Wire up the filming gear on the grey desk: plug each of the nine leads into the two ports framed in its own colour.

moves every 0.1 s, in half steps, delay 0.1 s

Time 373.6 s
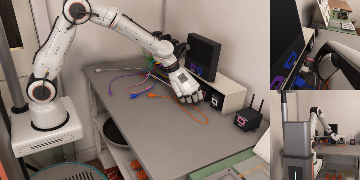C530 R572656496537586536541520411000t524553654i526581657m509562605r486557594l470555584e444544478

R502496501t500499500i500499500
Rt502509495i502490494m500500498r500500498l500500499
R504496500t504521488i504480487m500500495r500500496l501501496
R506496501t505530482i506472480r500500496
R509496504t505528483m500500495r500500496l501501496
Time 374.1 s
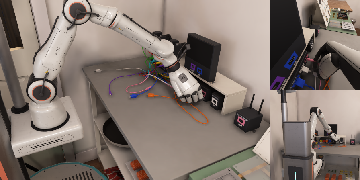C530 R573656496537586536541520411000t524555653i527577656m509562603r486557592l470556583e444544478

R510496507499500497500t505527484m500500496r500500496l501501496
R514496508m500500496r500500496
R516496509i506473482m500500496r500501496l500501497
R517496512m500500496r500501496l500501497
R515494511500498500500m500500496r500501496l500501497
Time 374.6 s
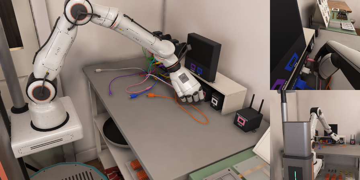C530 R574656496537586535540519410000t522557652i526577655m509562596r486557586l470557577e446545478

R514494513m500500496r499501496l500501497
hold
Rm500501497r499502498l500501498
hold
R506494507
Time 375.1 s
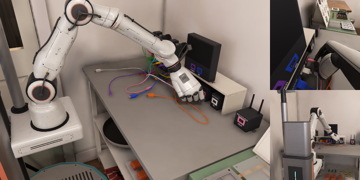C530 R574656496538586535540519410000t522557652i526577655m509563590r486559581l469559573e446545479

R501496503m500501499r500502499
R503496503
R506496507
R507494508
R511494509
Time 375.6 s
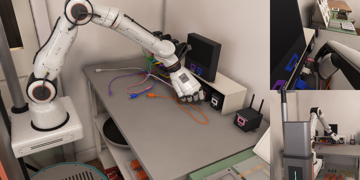C530 R574656496537586535540519410000t522557652i526577655m509564589r486561580l469559572e446545478

R513494510
R517496512
R518496513
R520496514
R522494514
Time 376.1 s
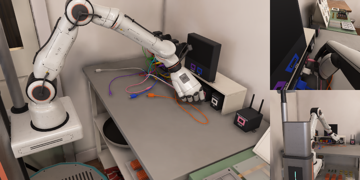C530 R575656496538586535540519410000t521558651i526577655m509564589r486561580l469559572e446546479

R521494516
R520494514
hold
hold
R512496508
R504496502
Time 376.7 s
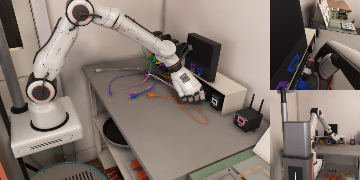C530 R575656497538586535540519410000t521558651i526577655m509564589r486561580l469559572e447546479

R500498500
R498498499
R498498499
hold
hold
R502498501505496502500
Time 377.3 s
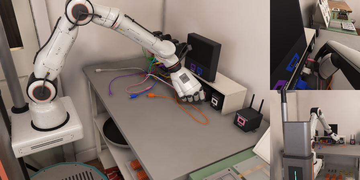C530 R575656496537586535541519411000t522557652i526577656m509564589r486561580l469559572e446545479

R505498504509492504500
R506498505511492505500
R510496507509492504500
R511496509506494501500
R515496511
